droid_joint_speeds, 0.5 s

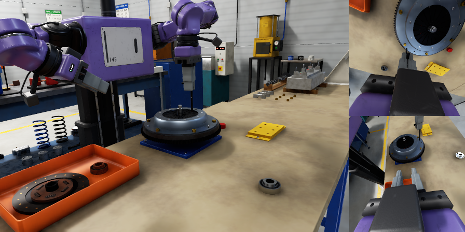R joints 62 89 116 101 -3 -98 -57, 427 -321 264, -4 85 -53, 100 5 0, 26. L joints 107 8 77 80 -41 -100 -65, 496 -44 226, 0 0 -100, -26 97 0, 5. Torso joints 794. Base. Camera 994 -668 361, -65 71 -28, 75 66 -5

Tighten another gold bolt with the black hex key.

[0.00, 0.00, 0.00, -0.01, 0.00, 0.00, -0.01, 0.72, 0.21, 0.57, 0.01, 1.08, -0.03, 0.14, 0.22, 1.00, 0.002, 0.000, 0.000, 0.000]
